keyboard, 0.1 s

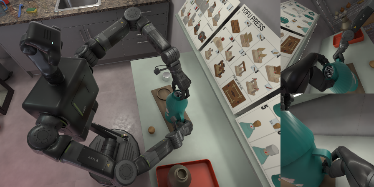R 191 954 453, -12 71 70, 99 0 17, 0, tips 14 39 124, 24 47 125, 7 48 126, -10 41 61, -21 40 55. L 160 762 525, 0 100 0, -60 0 80, 47, tips 15 -15 124, 24 -78 125, 6 -77 125, -10 -43 55, -22 -42 51. Base. Camera 1849, -5 82 58, 100 7 0

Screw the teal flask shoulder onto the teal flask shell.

L> e9 x15
